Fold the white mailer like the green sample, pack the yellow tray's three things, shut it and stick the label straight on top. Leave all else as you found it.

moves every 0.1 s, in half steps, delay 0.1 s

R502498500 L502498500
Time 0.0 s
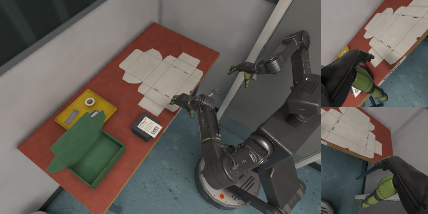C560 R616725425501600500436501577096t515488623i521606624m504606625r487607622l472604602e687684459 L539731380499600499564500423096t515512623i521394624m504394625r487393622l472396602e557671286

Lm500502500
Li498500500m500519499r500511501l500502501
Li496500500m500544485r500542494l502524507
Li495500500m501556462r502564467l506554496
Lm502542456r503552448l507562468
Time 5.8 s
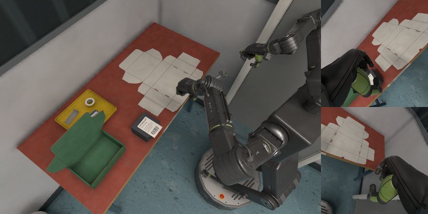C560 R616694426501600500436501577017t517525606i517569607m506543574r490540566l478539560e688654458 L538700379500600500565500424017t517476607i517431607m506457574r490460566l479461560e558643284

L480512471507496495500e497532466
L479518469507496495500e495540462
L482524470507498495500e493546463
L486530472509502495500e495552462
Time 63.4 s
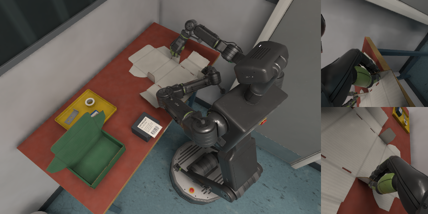C560 R538759501501598519428514432000t515537624i521551625m504552625r487551622l473550610e611718467 L581763459457582538433500425000t515463624i522450626m504449624r487450622l472451609e516726391

R503494492505500503500t502523490i499491496m501493496r501496498 L499498496r501503499
R510492482512500510500t502522491 L499500496r501503498
R519494477514500514500m500492496 L499502496
R523494476516500516500 L499502496
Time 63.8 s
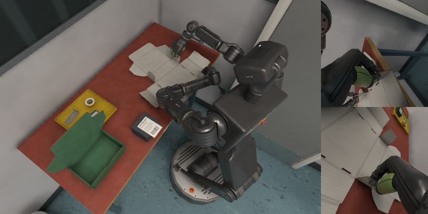C560 R539759499496597525427514433000t515538624i520551624m504552625r488552622l473549610e615721467 L581763459458582538433500425000t516463624i524451625m504449624r488450622l473451609e516726391

R525498474517500518500 L497502496
R525500474517502518500
R525502474512502510500
R523504474502500500500 Lt501477490r500502499l501501500
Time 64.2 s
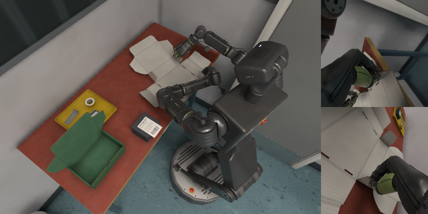C560 R544758495483591538426513435000t514538624i520551625m504551625r488551621l473549610e632730466 L581763458458582538433500426000t516463624i524451625m504449624r488450622l473451609e516726391

R521506477493500493500
R519506479488500490500t506522491m501493497r500497499 Li495512494
R519510481486500488500
R519512481486500488500
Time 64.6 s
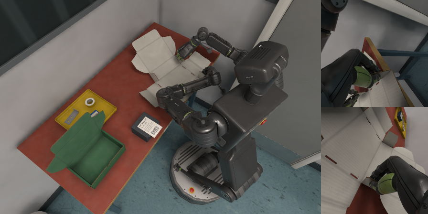C560 R547759491487594532427513433000t513538624i520551625m504551625r487551621l473549610e633731466 L581763458458582538433500426000t515463624i518451625m504449624r487449622l472451610e516726391

R519516481488502486500 Lt502477491i501511496r501503498l502501499
R518520483488502486500
R518522483488500486500t507522491l500499499
R516526486488500488500
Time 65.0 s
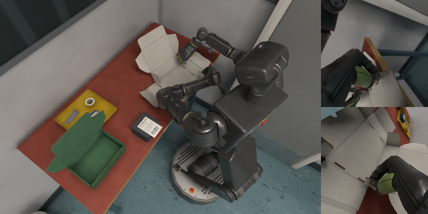C560 R551762487495597525427514433000t514538624i520551625m504551625r487550621l473549609e633731466 L581763458458582538433500426000t516463624i520450625m504449624r488449621l473451609e516726391

R514528488486500488500 Lr500502499
R510530488486500486500
R509530491490500487500 Ll500501500
R509530493493502491500
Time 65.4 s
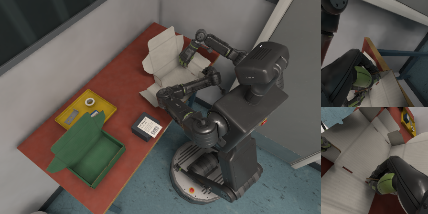C560 R553766485502598517429514431000t516539624i520552625m504551625r487550621l473548609e631731466 L581763458458582538433500426000t516463624i520450625m504449624r488449621l473451609e516726391

R509528495
hold
hold
hold
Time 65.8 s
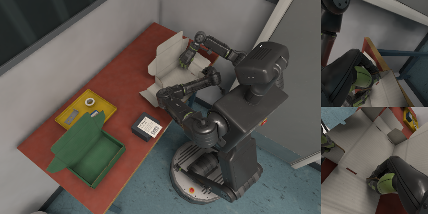C560 R554769484504599515429514431000t517539624i520552625m504551625r487550621l473548609e632732465 L581763458458582538433500426000t516463624i520450625m504449624r488449621l472451609e516726391

L490490503500502500500
Rt502522491 L483480509500504500500
L480476515
L478478517
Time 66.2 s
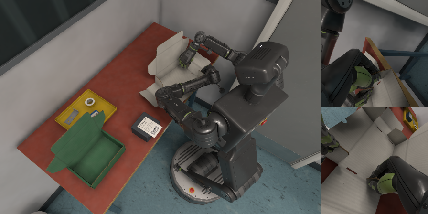C560 R554769485504599515429514431000t517539624i520552625m504551625r487550621l473548609e632732465 L579761460459583539431500427000t516462624i520450625m504449624r488449621l473452609e514724391

L475482520502500502500t500478491m501504498
L471486522
L469488525
L470492527
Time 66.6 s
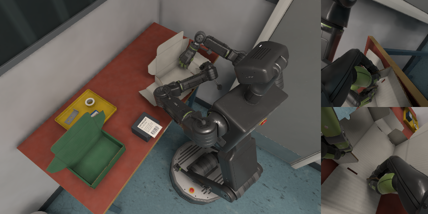C560 R554769485504599516428514432000t516539624i520552625m504551625r487550621l473548609e632732465 L575758464459582539431500428000t516462624i520450625m505449624r488449621l473452609e512721391

L469496525
L469498525
Rt502522491 L469504525
L471508522
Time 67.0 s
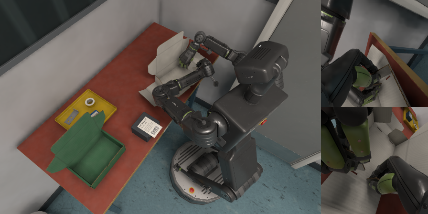C560 R554769485504599516428514432000t516539624i520552625m504551625r487550621l473548609e632732465 L571757469459582539431500427000t516462624i520450625m505449624r488449621l473452609e510720391

L478506513
L487504506
hold
hold
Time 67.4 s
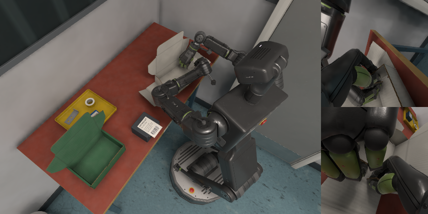C560 R554769485504599516428514432000t516539624i520552625m504551625r487550621l473548609e632732465 L569758471459582539431500427000t516462624i520450626m505449624r488449621l473452609e510720391

Rt501520492i500491497m500494497 Lt500483494i500509497m500503499r500502499
Rt501518493i500493497m500495497 Lt500494498i500503499m500501499r500501500
Rt500516494m500495498 Lt500501500i500499500m500499500r500499500l500499500
Rt500514495i500494498m501496498r500499500 Lt500503500i499495501m500497500r500496500l500496500
Rt500513495 Lt500504499i499492501m500494500r500494500l499495500
Ri500495498 Lt499515500i499479500m500487501r500484501l499481501
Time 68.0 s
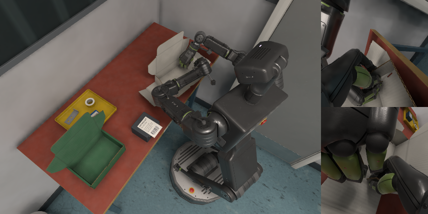C560 R554769485504599515428514431000t515538624i521552625m504551625r487550621l473548609e632732465 L568758471458582539431500427002t516465624i519449626m505447624r488447621l473450609e510720391

Rt500512496 Lt499515500i501478499m500486501r500488500
Lt500508500i502485499m499489501r500491500l500487500
Rm500497499 Li502496499r500494500l501493499
Rt500512496i500496499 Lt500497500r500496500l501495499
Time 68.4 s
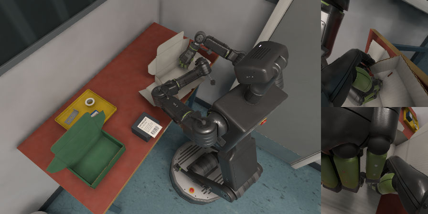C560 R554769484504599515428514431000t515538624i521552625m504551625r487550621l473548609e632732465 L568759471458582539431500427032t515477624i521428626m504432625r487433622l472432610e510720390

L501494496m500499500
L512476486i500501500e499484506
L523456474
R502502498500500498500 L528446468
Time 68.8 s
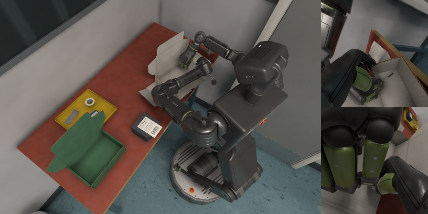C560 R554769484504599515428514431000t515538624i521552625m504551625r487550621l473548609e632732465 L570754469458582539431500427030t515476624i521430626m504431625r487430622l473428609e510717392

L521446463500500498500
L491456449497500496500
L456470436495500495500
R500506498 L435482427493500493500
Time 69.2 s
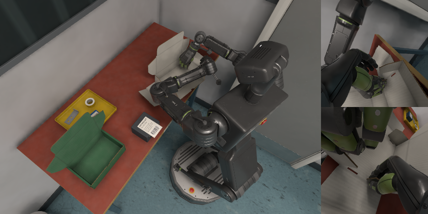C560 R555769485504599515429514431000t515538624i521552625m504551625r487550621l473548609e632732465 L571746460460583539431501427030t515476624i521431626m504431625r487430622l473428609e508715391

R500510498 L427488426493500493500
R500512498 L423490426491500493500e426490422
R502512500 L423492426491500493500e429486413
R502516500 L423492426493500493500
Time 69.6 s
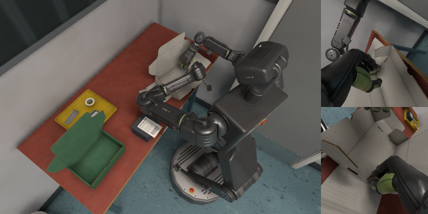C560 R554770484504599515429514431000t516538624i521552625m504551625r487550621l473548609e632733465 L555743444464587534431500427030t515476624i521431626m504431625r487430622l473428609e492714377

R502518500 L423492428493500493500
L423494430493500493500
L424502436493498493500
L429522458
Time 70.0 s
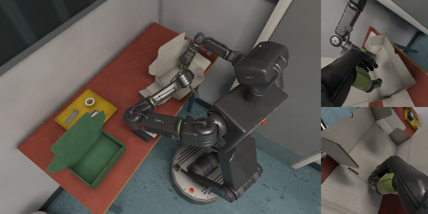C560 R554772484504599515429514431000t515538624i521552625m504551625r487550621l473548609e632733465 L537743427470591529431501427030t515476624i521431626m504431625r487430622l473428609e478711349

L439542481498500498500
L461550494
L481546497
L498542498
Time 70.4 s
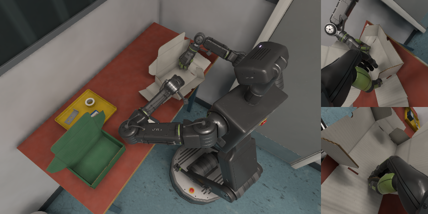C560 R554772484505599515429514431000t515538624i521552625m504551625r487550621l473548609e632733465 L528751425471591529431501427030t515476624i521431626m504431625r487430622l473428609e476713338

L504536497
L506522499
hold
hold
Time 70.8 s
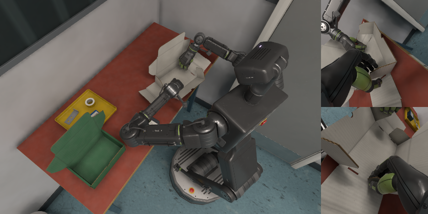C560 R554772484505599515429514431000t515538624i521552625m504551625r487550621l473548609e632733465 L528758425471591528431501427030t515476624i521431626m504431625r487430622l473428609e477717336

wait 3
Ri499495498r501498499 L502498502
hold
L502498502
hold
hold
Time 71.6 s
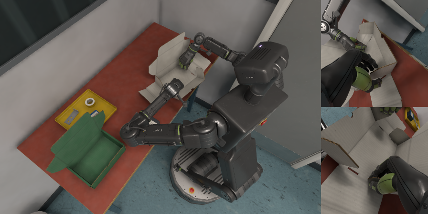C560 R554772484505599515429514431000t515538624i521552625m504551625r488549621l473548609e632733465 L528758425471591528431501427030t515476624i521431626m504431625r487430622l473428609e477717337

Rt501513496i500494498r500499500 Lt500496500i500506500m500505500r500505500l500505500
Rt502520492i499490496m500495498r500499499 L502498498t500495500
Rt502522491i499489495m500494497r500498499 Li500506500m500505500r500505500l500505500
Rt502523491 Lt500496500i500506500m500505500r500505500l500505500
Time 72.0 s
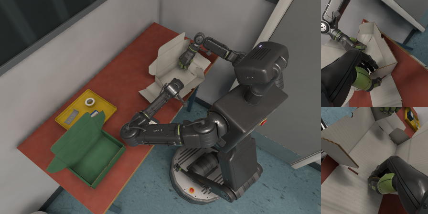C560 R554772484505599515429514431000t515538624i521552625m504551625r488549621l473548609e632733465 L529757425471591528431501427021t515472624i521436626m504435625r487435622l473432609e477717337

Lt500496500i500506500m500505500r500505500
Li500506500m500505500r500505500l500504500
Lt500496500i500507500m500505500r500505500l500504500
Lt500496500i500506500m500505500r500505500l500504500
